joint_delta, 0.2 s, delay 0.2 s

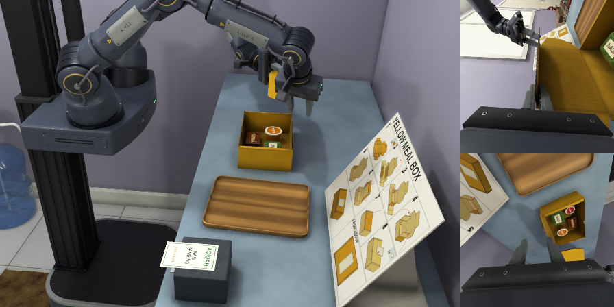R joints -12 52 -29 60 30 69 -88, 639 -165 1038, 12 41 -90, -94 33 3, 39. L joints 36 59 31 100 90 46 -81, 594 87 1028, 59 -81 2, 5 1 -100, 9. Torso joints 578. Base. Camera 578 -1299 1593, -9 84 -53, 99 12 2

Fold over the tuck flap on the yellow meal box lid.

R500500500499500501500500 L508532501482489533441491 B500500500
